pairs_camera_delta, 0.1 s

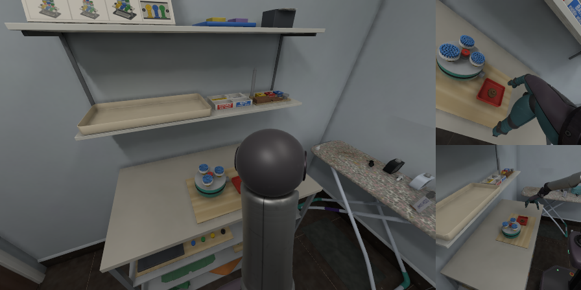R 182 121 757, 0 83 56, -26 -55 80, 96, tips 15 -13 123, 23 104 125, 6 106 125, -10 40 66, -22 40 59. Base. Camera 741, 0 -82 -57

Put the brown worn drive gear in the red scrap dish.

done
